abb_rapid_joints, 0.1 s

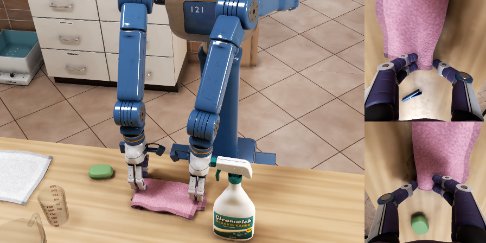R joints 119 -11 78 14 -35 -1, 634 -127 24, 8 7 -99, 100 -1 8, 29, tips 0 -24 146, 12 22 147, -12 23 147. L joints 114 -21 65 15 -42 8, 646 39 22, 7 -7 -100, -100 0 -7, 30, tips 0 24 146, 12 -23 147, -12 -23 147. Torso joints 778. Camera 1586 227 1113, -73 -17 -66, -19 98 -5
T_ROB_R: MoveAbsJ [119.3,-11.2,77.8,14.3,-35.2,-0.7], vmax, fine, tool0;
T_ROB_R: g_MoveTo 29.4;
T_ROB_R: Set_thumb [0.0,-24.0,145.7];
T_ROB_R: Set_index [11.5,22.1,146.7];
T_ROB_R: Set_middle [-11.5,22.7,146.5];
T_ROB_L: MoveAbsJ [114.4,-20.6,65.3,15.4,-42.5,8.2], vmax, fine, tool0;
T_ROB_L: g_MoveTo 29.6;
T_ROB_L: Set_thumb [0.0,23.6,145.6];
T_ROB_L: Set_index [11.5,-23.0,146.6];
T_ROB_L: Set_middle [-11.5,-23.2,146.7];
Set_torso [777.6];

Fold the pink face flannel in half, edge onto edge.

T_ROB_R: MoveAbsJ [120.1,-11.9,81.3,16.0,-29.4,-2.5], vmax, fine, tool0;
T_ROB_R: g_MoveTo 12.1;
T_ROB_R: Set_thumb [0.0,-18.0,145.7];
T_ROB_R: Set_index [11.5,17.1,146.7];
T_ROB_R: Set_middle [-11.5,17.7,146.5];
T_ROB_L: MoveAbsJ [115.1,-21.3,67.6,15.6,-38.9,8.3], vmax, fine, tool0;
T_ROB_L: g_MoveTo 21.7;
T_ROB_L: Set_thumb [0.0,18.6,145.6];
T_ROB_L: Set_index [11.5,-18.0,146.7];
T_ROB_L: Set_middle [-11.5,-18.2,146.7];
